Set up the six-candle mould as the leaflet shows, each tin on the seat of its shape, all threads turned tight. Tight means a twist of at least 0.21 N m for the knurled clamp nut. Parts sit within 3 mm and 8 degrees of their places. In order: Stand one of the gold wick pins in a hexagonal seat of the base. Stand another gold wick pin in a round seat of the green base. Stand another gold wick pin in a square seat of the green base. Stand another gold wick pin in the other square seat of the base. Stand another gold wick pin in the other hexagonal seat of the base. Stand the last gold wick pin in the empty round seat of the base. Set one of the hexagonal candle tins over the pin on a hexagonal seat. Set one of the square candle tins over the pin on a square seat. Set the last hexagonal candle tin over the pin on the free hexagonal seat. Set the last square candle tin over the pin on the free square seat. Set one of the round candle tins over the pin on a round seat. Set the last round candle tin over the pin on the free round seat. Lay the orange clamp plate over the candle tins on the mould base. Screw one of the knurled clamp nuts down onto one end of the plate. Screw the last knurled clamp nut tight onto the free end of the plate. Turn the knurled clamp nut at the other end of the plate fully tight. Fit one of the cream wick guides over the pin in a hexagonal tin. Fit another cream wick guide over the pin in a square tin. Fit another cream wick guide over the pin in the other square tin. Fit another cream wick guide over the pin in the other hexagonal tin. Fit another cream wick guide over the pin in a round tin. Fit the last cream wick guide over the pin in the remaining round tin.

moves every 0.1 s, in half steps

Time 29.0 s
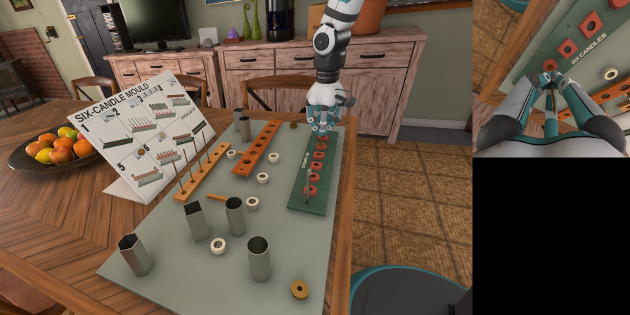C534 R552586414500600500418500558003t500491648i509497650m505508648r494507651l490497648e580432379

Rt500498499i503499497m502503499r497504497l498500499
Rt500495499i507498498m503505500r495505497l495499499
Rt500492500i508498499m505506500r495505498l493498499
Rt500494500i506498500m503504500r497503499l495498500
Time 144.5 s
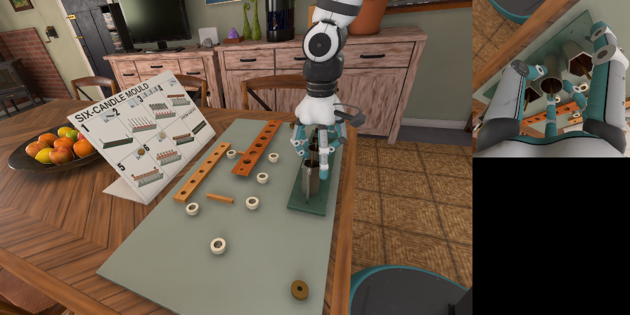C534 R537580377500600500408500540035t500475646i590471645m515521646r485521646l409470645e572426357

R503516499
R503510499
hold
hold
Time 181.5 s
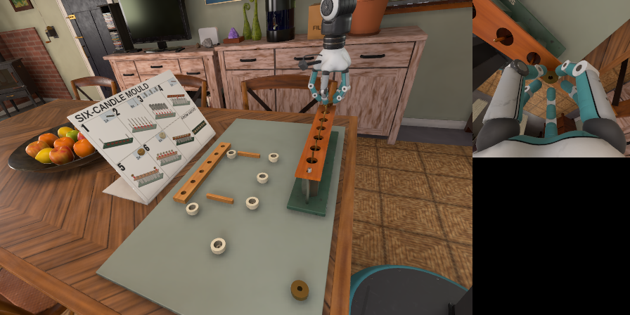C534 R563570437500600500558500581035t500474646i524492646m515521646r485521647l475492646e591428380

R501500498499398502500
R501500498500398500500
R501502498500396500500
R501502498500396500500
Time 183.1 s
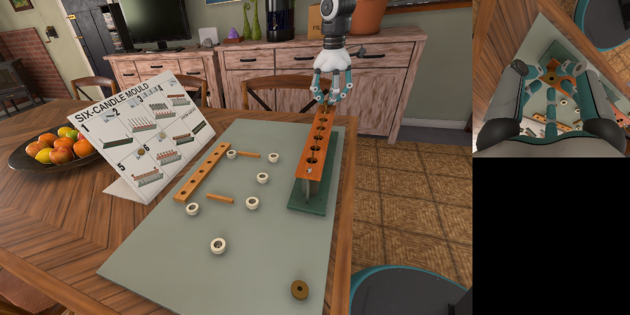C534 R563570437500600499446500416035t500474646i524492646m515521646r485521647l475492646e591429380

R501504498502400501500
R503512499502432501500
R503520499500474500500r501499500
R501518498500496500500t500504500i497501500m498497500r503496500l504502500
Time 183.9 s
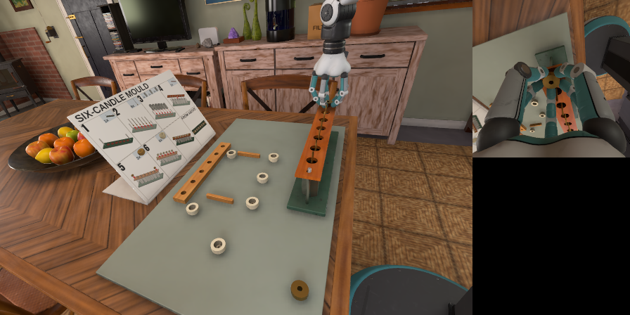C534 R563573436500600500493500400028t500479647i520494646m513518647r487518647l480493647e590430382

Rt500499500i496501500l500500499
Rt500504498i496501498m496495497r505494497l506502497
R503502499t500509496i489503494m492489494r509488494l512504493
Rt500511495i487504493m491488493r510487493l515505493
Rt500509496i489503494m493490494r508489494l513504493
Rt500508496
hold
Rt500509496i488503494m492490494r509488493l513504493
Rt500510495i487504493m491489493r510487492l515504492
R503500499500502500500t500512494i484505491m489486491r512485490l518505490
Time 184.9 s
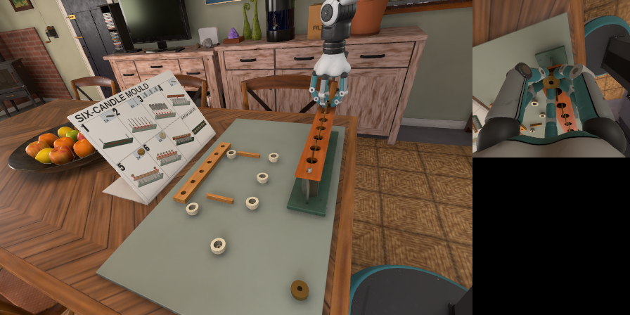C534 R563573437500600500493500400025t500480646i519494646m512516646r487517646l481494646e590430382

R503500499500534500500
R502500501500576500500m490487491
R502500501500598500500
R503500499500602500500
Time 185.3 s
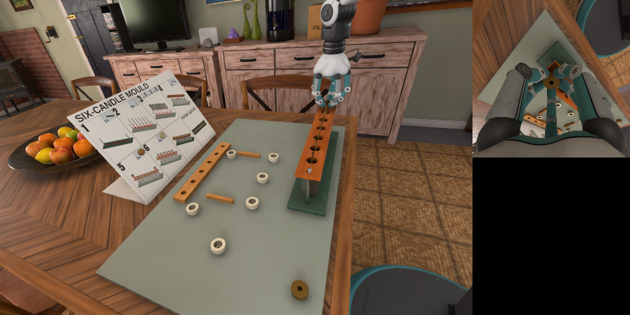C534 R563573437500600500441500419024t500480646i518494646m513516646r488517646l481495646e590430382

R503500499500602500500
R502500501500604500500
R502500501500604500500
R502500501500602500500m488487491r510484490l518503490
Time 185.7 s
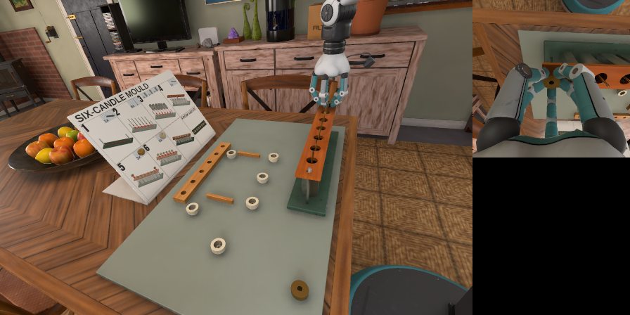C534 R563573436500600500401500484024t500481646i519494646m513516646r489517646l481495646e590430382

R502500501500602500500
R502500501500604500500
R502500501500604500500
R502500501500602500500
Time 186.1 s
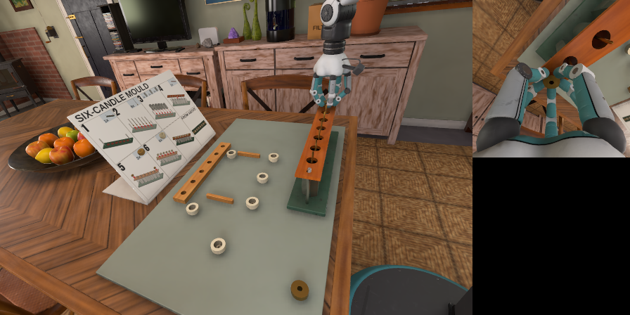C534 R563573436500600500418500557024t500480646i519494646m513516646r488517646l481494646e590430382

R502500501500602500500
R502500501500604500500m487488491
R502500501500604500500
R502500501500602500500
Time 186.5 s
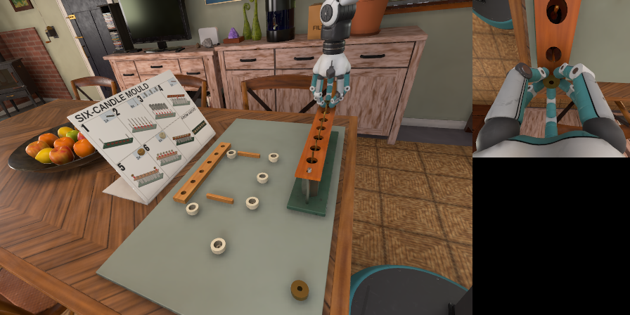C534 R563573436500600500472500596024t500480646i519494646m513516646r488516646l482494646e590430382

R502502501500602500500
R504502502500604500500
R504500502500604500500
R502500501500604500500
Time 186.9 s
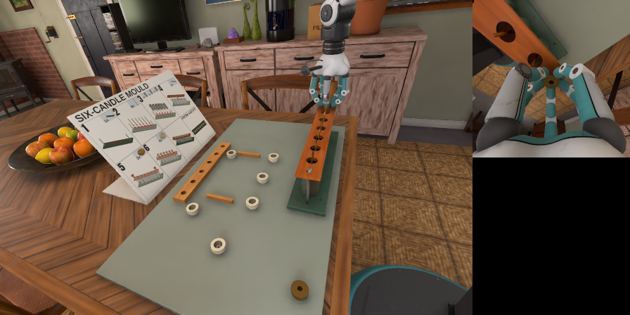C534 R563573436500600500548500588024t500480646i519494646m512516646r488516646l482493646e590430382

R502502501500602500500
R502502501500602500500
R503500499500604500500
R503500499501604498500
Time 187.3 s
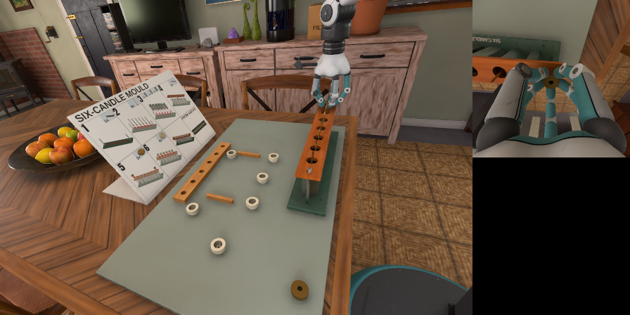C534 R563573436500600499598500520024t500480646i519494646m512516646r488516646l481493646e590430382

R502502501501602498500
R503502499500602500500
R504500500500604500500
R503500499500604500500
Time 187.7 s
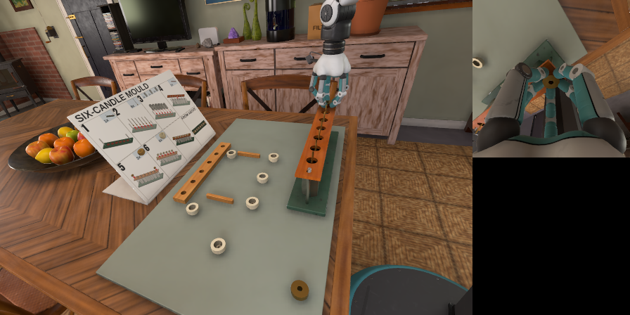C534 R563574436500600499584500446024t500480646i519494646m512516646r487516646l481493646e590430382

R503500499500590500500t500509496i490503495m493492495r508491494l512504494
R503500499500552500500t500502499i498501499m498498499r502498499l503501499
R502498501t500499500i501500500m500501500r500501500l500499500
R503494499i501500500m500501500l500499500
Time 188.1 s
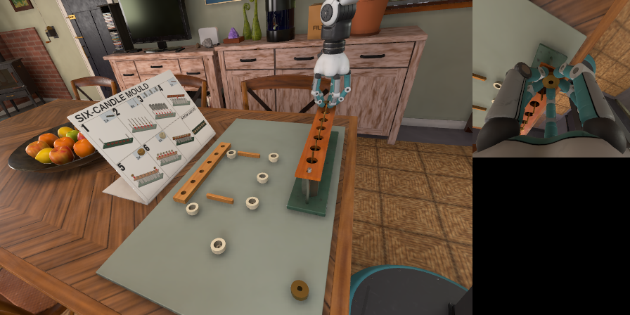C534 R563573437500600499562500422027t500478647i520494646m513517646r486518647l479493647e590430382

R503492499t500499499m500501499r500500499l500499499
R503488499i501500499m501501499r500500499l500500499
R501486498t500497500i503499500m502503500r498502499l498499499
R501492498m502502500
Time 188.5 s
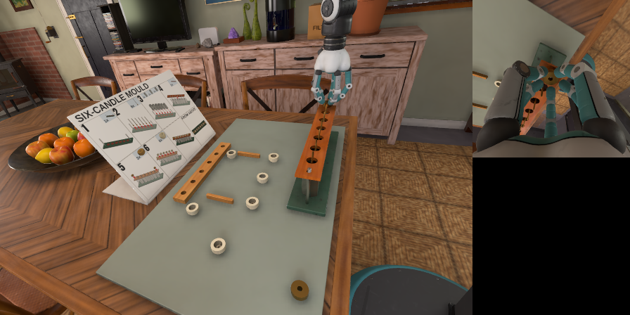C534 R563571437500600500562500422029t500477646i521494646m513518646r486518646l479492646e591429381

Ri503499500m502502500l497500500
Ri502499500m501501500
Rt500499500m501501501r500501501
R503500499500488500500i501499501m500501501
R503500499500448500500
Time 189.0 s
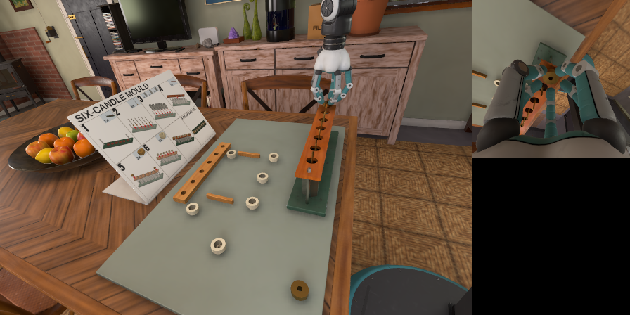C534 R563570437500600499565500424035t500474647i524492646m515520646r484520647l476492646e591429381

R500500500502414501500
R500502500502400501500
R501502498500398500500
R501502498500396500500
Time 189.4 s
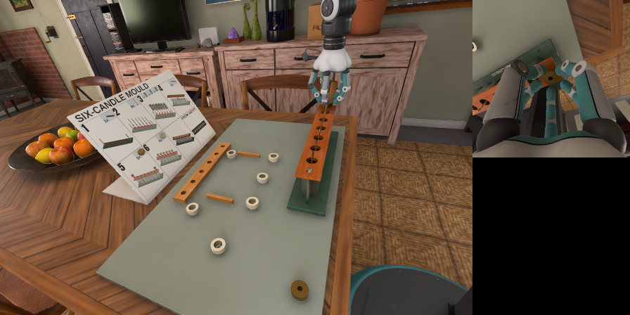C534 R563570437500600500597500475035t500474647i524492647m515521647r484521647l476492646e591429381

R501500498500396500500
R503500499500398500500
R503502499500398500500
R501502498500398500500
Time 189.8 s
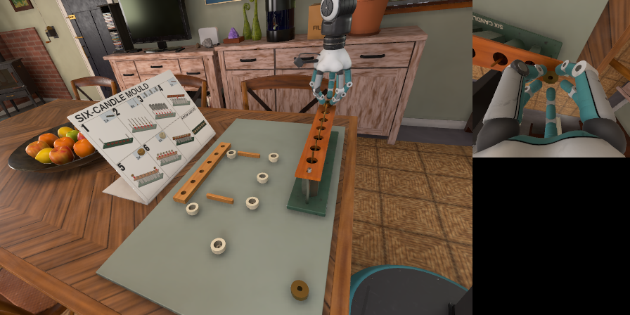C534 R563570437500600500582500558035t500474647i524492647m515521647r484521647l476492646e591429381

R501502498500396500500
R501500498499396502500
R503500499499398502500
R502502501500398500500
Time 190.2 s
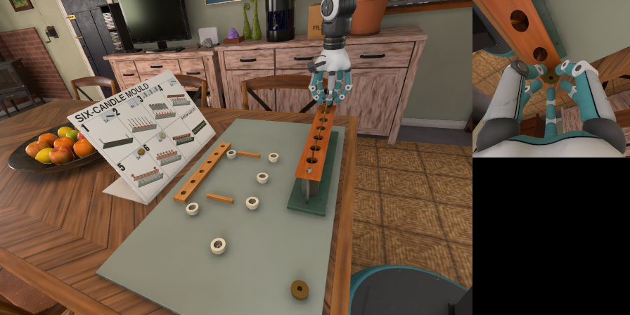C534 R563570437500600500518500598035t500474647i524492647m515521647r484521647l476492646e591429381

R503502499500396500500
R501502498500396500500
R501500498500398500500
R501502498500398500500
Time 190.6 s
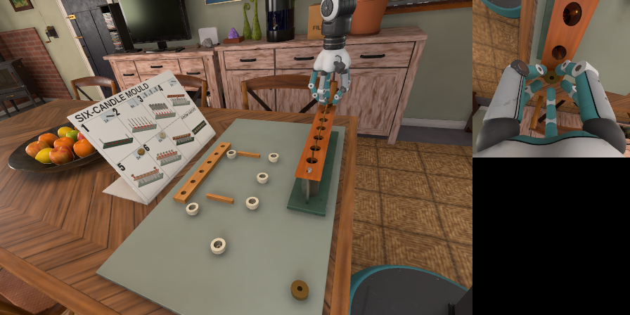C534 R563570437500600500452500588035t500474647i524492647m515521647r484521647l476492646e591429381

R500502500500398500500
R501502498500398500500
R503500499502396501500
R503500499502396501500
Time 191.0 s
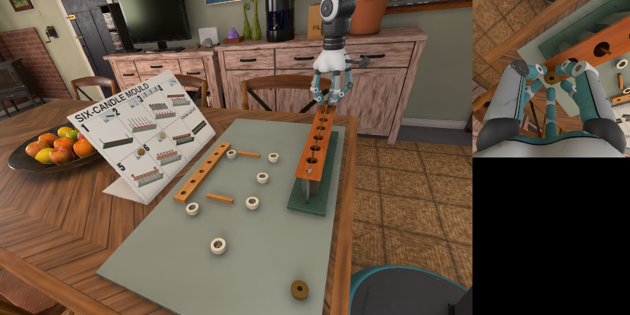C534 R563570437500600500402500520035t500474647i524492647m515521647r484521647l476492646e591429381

R501500498500398500500
R501502498500398500500
R501502498500396500500
R503502499500396500500
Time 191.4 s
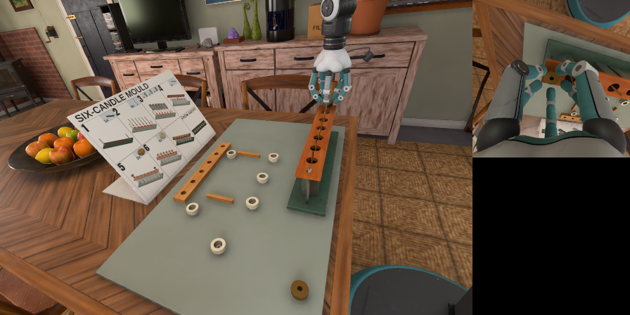C534 R563570437500600500411500454035t500474647i524492647m515521647r484521647l476492646e591429381

R503500499500398500500
R501502498500398500500
R501504498500398500500
R500510500500424500500
